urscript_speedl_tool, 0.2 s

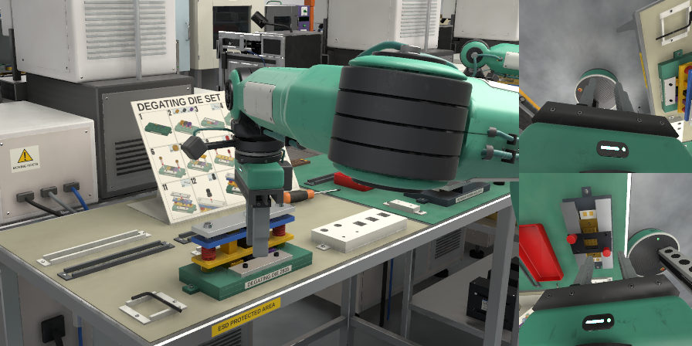R 538 358 1672, 0 100 -1, 76 0 -65, 46. L 1 342 870, 0 100 0, -20 0 98, 35. Base. Camera 522, 0 27 96, 100 -1 0

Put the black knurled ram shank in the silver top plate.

speedl(in_tool([0.274, 0.044, 0.002, 0.01, 0.01, -0.07]), a=5) # right
rq_move(149) # right
speedl(in_tool([0.000, 0.000, 0.000, 0.00, 0.00, 0.00]), a=5) # left
rq_move(173) # left
set_base([0.000, 0.000, 0.00])
